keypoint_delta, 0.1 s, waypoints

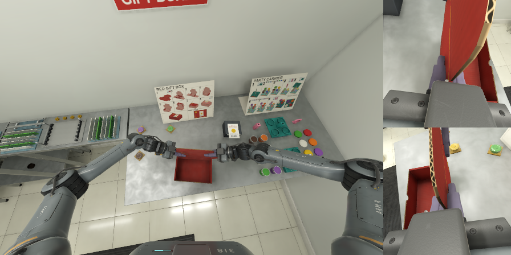R 89 737 162, -85 53 6, 7 0 100, 7. L -49 774 169, 84 53 -13, -15 -1 -99, 10. Base. Head 0 66. Camera 1807, 0 91 41, 100 0 0

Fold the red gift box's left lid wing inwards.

R498499500498502465504502538 L501500498502500511499500491 B500500500 E497500
